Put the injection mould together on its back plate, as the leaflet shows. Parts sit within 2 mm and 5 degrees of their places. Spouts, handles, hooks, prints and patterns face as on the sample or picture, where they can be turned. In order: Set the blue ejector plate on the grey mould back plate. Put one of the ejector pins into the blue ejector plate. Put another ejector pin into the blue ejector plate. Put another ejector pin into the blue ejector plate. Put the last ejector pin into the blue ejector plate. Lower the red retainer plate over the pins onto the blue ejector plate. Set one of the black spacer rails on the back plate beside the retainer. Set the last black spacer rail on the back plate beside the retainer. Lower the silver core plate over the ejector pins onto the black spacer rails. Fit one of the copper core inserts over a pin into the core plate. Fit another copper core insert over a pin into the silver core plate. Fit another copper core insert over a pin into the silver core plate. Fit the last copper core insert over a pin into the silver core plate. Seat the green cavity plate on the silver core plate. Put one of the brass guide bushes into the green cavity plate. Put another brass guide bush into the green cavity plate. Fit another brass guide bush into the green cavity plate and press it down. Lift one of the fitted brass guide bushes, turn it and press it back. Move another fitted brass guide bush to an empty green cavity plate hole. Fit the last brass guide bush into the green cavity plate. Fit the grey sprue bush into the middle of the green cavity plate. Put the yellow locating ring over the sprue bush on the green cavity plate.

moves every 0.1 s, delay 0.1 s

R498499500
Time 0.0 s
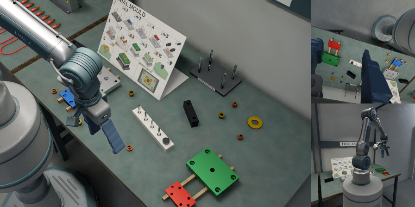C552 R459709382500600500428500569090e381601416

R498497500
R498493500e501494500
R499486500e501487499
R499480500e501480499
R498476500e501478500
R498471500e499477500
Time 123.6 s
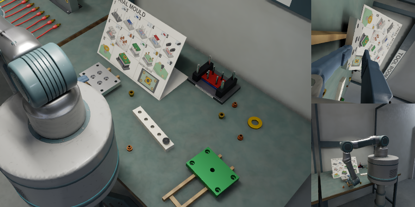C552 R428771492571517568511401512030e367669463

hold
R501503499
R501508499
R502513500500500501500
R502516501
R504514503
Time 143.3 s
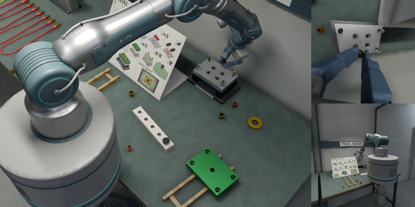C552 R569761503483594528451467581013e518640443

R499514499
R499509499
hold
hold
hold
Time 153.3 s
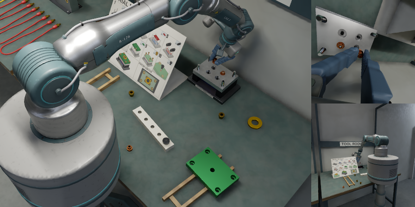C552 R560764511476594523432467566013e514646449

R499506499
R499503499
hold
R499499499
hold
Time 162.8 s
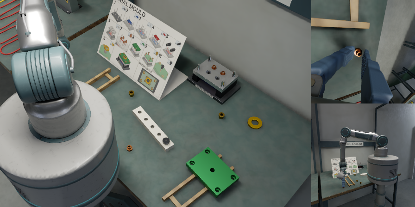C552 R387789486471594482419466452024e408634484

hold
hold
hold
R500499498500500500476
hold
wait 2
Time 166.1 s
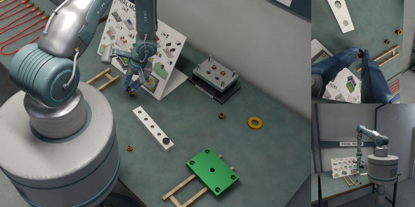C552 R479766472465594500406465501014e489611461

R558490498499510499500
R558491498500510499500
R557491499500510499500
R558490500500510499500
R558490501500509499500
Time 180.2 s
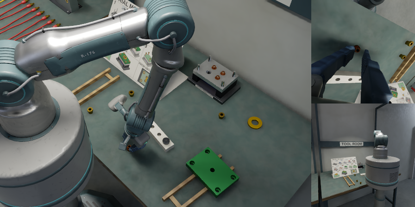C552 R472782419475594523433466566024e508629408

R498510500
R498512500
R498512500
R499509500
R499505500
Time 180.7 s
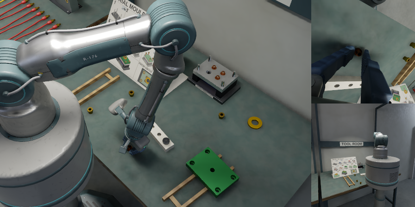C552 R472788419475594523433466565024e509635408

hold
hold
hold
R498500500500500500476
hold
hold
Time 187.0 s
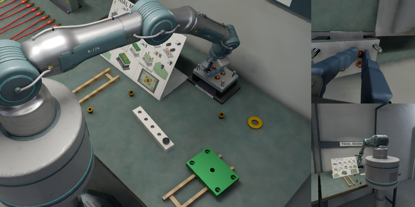C552 R555773504485595528451468581014e497658444

R498498499500500500510
R498498499500500500503
hold
R498499499
hold
hold
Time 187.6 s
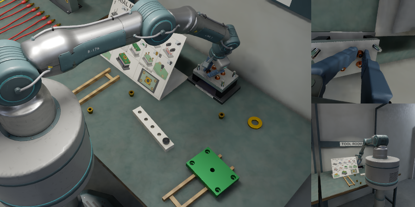C552 R555773504485595528451469582016e497658444

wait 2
R498492500
R498482500
R499465500
R499456497499501499514
R503456491498503497500
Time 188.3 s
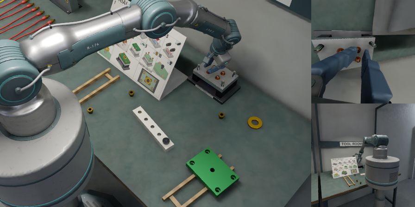C552 R555762504486595528452469582017e497647444

R507467484496505494500
R511482473494508491500
R513494463492510489500
R512502453492512487500
R511504447493512485500
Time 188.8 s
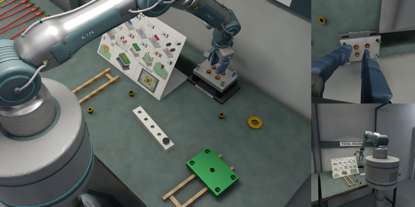C552 R561754489505598519460484591031e495628440

R509505443495511485500
R507506441497510485500
R505506442500510485500
R504505444502509486500
R501505446506509488500
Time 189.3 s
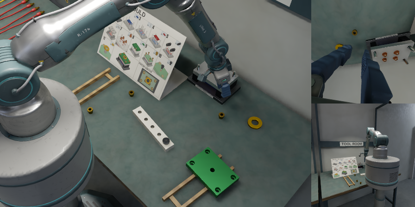C552 R565757458534593514476494597031e496617430

R500504445510509489500
R499503444513510491500
R500501446515510492500
R497502452517509494500
R494502456517509495500
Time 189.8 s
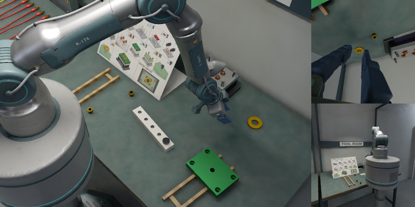C552 R564759432549582530490471595031e502615410

R492502459517509496500
R489502461518509497500
R487503464518509498500
R486503466518509499500
R484504469518508499500
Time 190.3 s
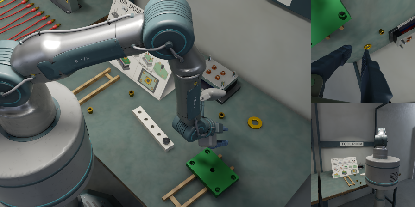C552 R560761415557569544502446584031e507622388

R484504470519508499500
R482504471519508500500
R482504472519508500500
R482504474518508500500
R483504475519507499500
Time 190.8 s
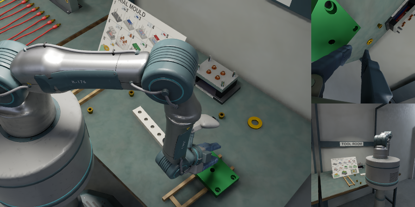C552 R552763401564553555512421561031e508634366

R483503476519507499500
R483503475519507499500
R483502476519507498500
R483501476519506497500
R484502478517506497500
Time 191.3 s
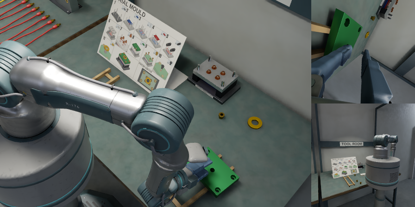C552 R544765389572531562516406529031e503650346

R486503480515505497500
R489506486512503497500
R492508491508502498500
R496510495
R498510498
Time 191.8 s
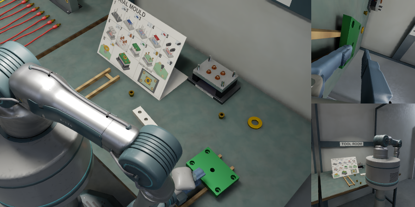C552 R539769382577517562514402511031e498663337

R499508500
R499505500
hold
hold
hold
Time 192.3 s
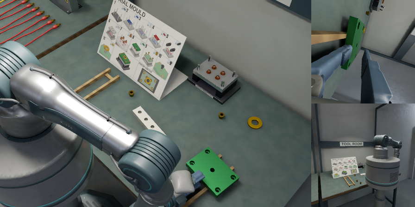C552 R539772382577518562514402511031e498666337

R499503500
R499508501
R500514502
R501516502
R503514503
R505509505
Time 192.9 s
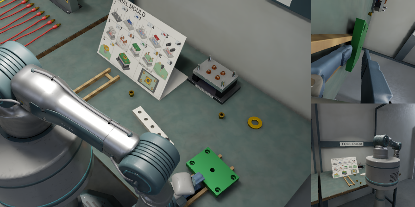C552 R540778383577517562514402511031e498673339

R508504508
R509501509
R511499509
R511499510
R509499507
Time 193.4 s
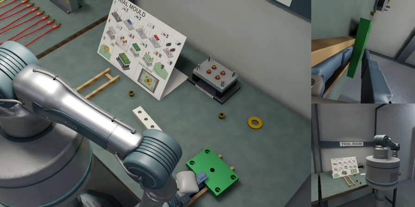C552 R545780386577518562514402511030e501674344

R505499505
R502499502
hold
hold
R499498501501500499470
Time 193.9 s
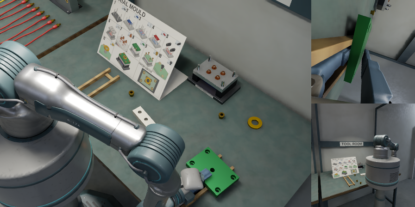C552 R547780388577518562514402511030e501673346

R499497501
R499495501
R499492500
R499493499
R499495499
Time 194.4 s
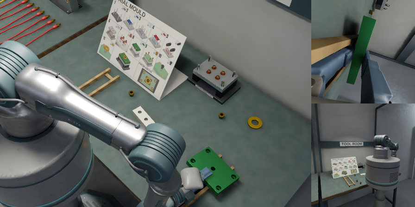C552 R547778388577516562513401510022e502673346

hold
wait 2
R498496499501501500500
R498494499502501498500
R497490498503500496500
R497486498505500493500
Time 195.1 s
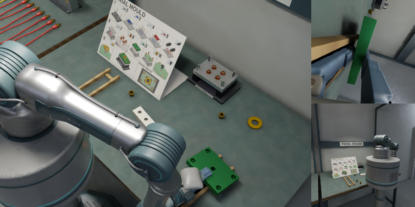C552 R547777388577514562512401508022e501673346

R497484497506500492500
R496483498506500492500
R497482499504500494500
R498483501503500496500
R500484507502500497500
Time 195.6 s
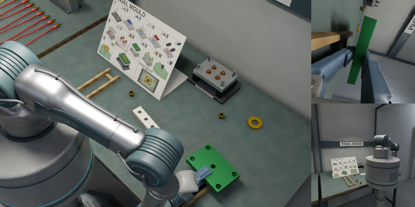C552 R546771387578503562503400502022e500674344

R501485515502499497500
R502486527
R503487536
R505488544501498499500
R505489548
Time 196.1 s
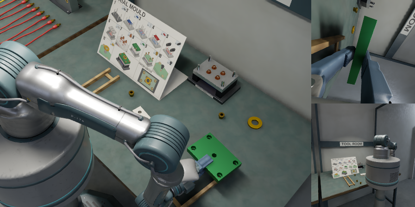C552 R548765401578501563501400501022e507670357

R505489549501498499500
R504489549501498498500
R505488548
R504489548501498499500
R504489548501498499500
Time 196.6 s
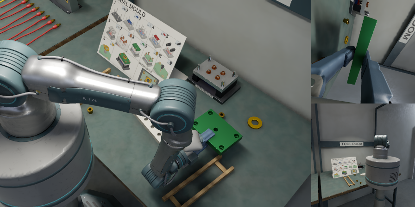C552 R551761426576501565501400501022e512666383

R504489549501497499500
R505489549
R505488549501498498500
R504489548501498498500
R504489548501498499500
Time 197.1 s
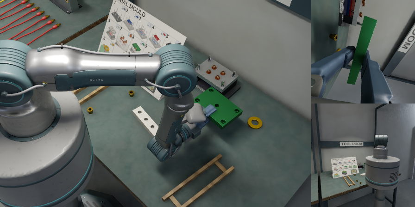C552 R554758448574501567501400501022e511662408

R505488548501498499500
R505488549
R504489548501498499500
R504489548501498499500
R505488548
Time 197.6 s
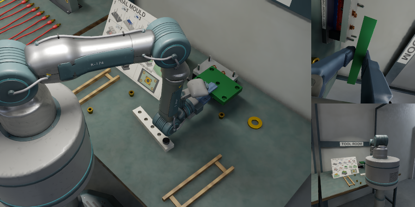C552 R557754473572501569501400501022e505658428

R505489548501498499500
R504490544
R503493537
R501498526501499498500
R500504516
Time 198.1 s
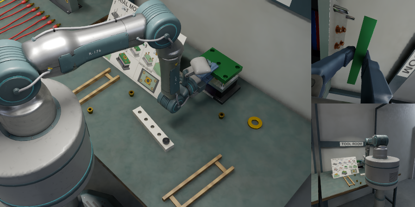C552 R560751496570501571501400501022e499657441

R500507506
R500508501
R499506499
R498503499
hold
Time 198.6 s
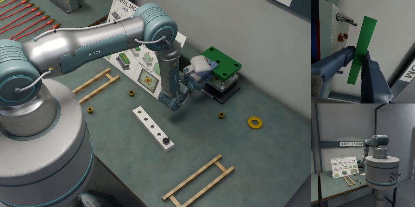C552 R560756497570501571500400501022e498662442

hold
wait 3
R499495499
hold
hold
hold
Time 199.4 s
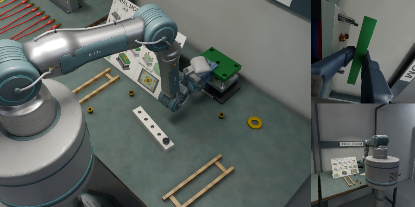C552 R560756497570501571500400501022e498662441

R499498501
R499499501
R498501501501499499500
R498502501
R498504500
R498504500
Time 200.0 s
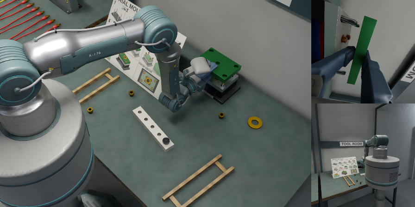C552 R560758498570501572501400501022e498665441

R498503500
R499501501500500500500
R499500501499500501500
R499499501498500502500
hold
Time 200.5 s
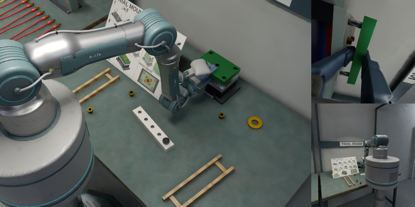C552 R560761498569504572503400503022e498665441

R500497500499500500500
hold
hold
hold
R499497500501500500504
R499497501501500500508
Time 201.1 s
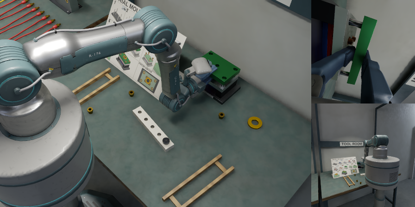C552 R560761498569507572505400505022e498664441

R499497501500500500500
R499499501499500501510
R499500500498500502500
R497504498496500504500
R495505496495500505500
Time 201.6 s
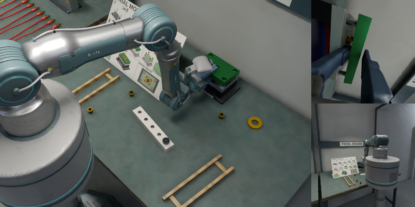C552 R561760498569510572507400507031e498661442

R493505494494500507500
R491505492494500507494
R490505492494500506500
R491506493495500505500
R492504494497500503500
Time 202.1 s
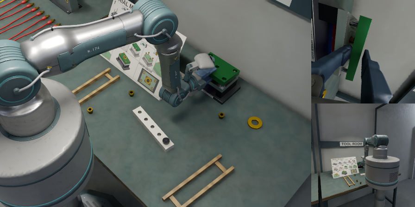C552 R558762496568523570516403516024e498654441

R494503495498500502500
R494504495
R494506495
R493508495
R493510495499500502500
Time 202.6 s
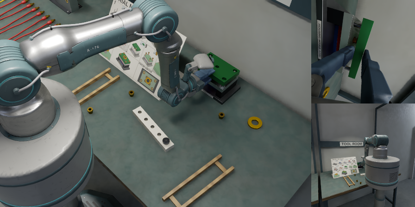C552 R557762495567524570516403518024e499653441

R493512495
R493514494
hold
R493515494
hold
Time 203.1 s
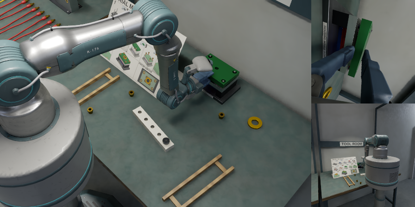C552 R556766494567525570518403518024e499656441

hold
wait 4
R499499500
hold
hold
hold
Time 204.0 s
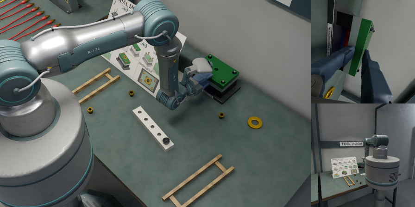C552 R556767493567526570518403519024e499656441

R497497499
R495496497
R493492494
R491487492
R492477493
R494469495
